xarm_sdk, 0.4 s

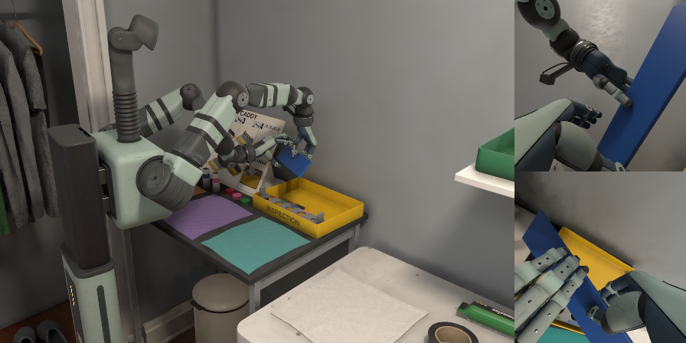R 568 -115 201, -53 14 -84, 80 -24 -55, 0, tips 14 36 102, 17 49 105, 4 48 104, -10 46 102. L 570 -57 194, 83 -17 -53, -51 11 -85, 80, tips 12 7 104, 18 -85 106, 3 -86 105, -11 -86 102. Base. Camera -382 -1270 757, 53 76 -38, 82 -57 0
right.set_servo_cartesian([567.6, -115.1, 201.2, -146.9, 0.5, 73.8])
right.set_gripper_position(0)
right.move_thumb(14.4, 35.9, 102.5)
right.move_index(17.1, 49.0, 104.7)
right.move_middle(3.6, 47.5, 104.2)
right.move_ring(-10.3, 46.0, 101.6)
left.set_servo_cartesian([569.7, -56.9, 193.7, -121.7, 0.3, -101.9])
left.set_gripper_position(841)
left.move_thumb(12.3, 6.8, 104.0)
left.move_index(17.8, -85.2, 105.5)
left.move_middle(3.2, -85.9, 105.0)
left.move_ring(-10.8, -86.4, 101.9)
base.move(0.0, 0.0, 0.0)

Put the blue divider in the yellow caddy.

right.set_servo_cartesian([568.8, -113.3, 200.8, -146.9, 0.5, 73.8])
right.move_thumb(12.4, 56.9, 91.5)
right.move_index(16.6, 31.2, 96.0)
right.move_middle(3.9, 41.2, 101.1)
right.move_ring(-10.1, 44.7, 101.2)
left.set_servo_cartesian([570.5, -54.7, 192.5, -121.7, 0.4, -101.9])
left.set_gripper_position(840)
left.move_thumb(12.4, 6.6, 104.0)
left.move_index(17.8, -85.3, 104.8)
left.move_middle(3.3, -86.1, 104.9)
left.move_ring(-10.9, -86.5, 101.9)
